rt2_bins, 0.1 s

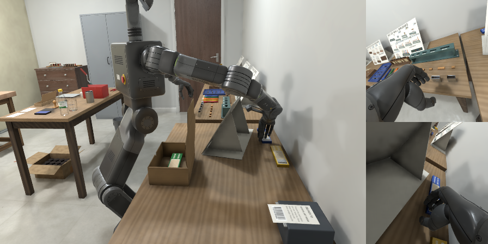R 505 -319 36, -9 10 -99, 71 71 0, 33, tips 15 23 125, 21 70 125, 4 72 126, -12 71 122, -28 73 109. L 436 316 152, 8 -18 -98, -99 12 -10, 46, tips 15 -16 125, 21 -77 126, 4 -77 125, -13 -78 122, -27 -80 109. Base. Camera -410 -1194 535, 45 84 -31, 88 -48 -4

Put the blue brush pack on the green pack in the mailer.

0 129 129 130 126 135 111 90 128 125 128 128 131 128 128 131 128 128 132 128 128 131 128 128 128 128 128 128 128 132 128 128 128 128 128 128 128 128 128 128 128 128 128 128 128 128 128 128
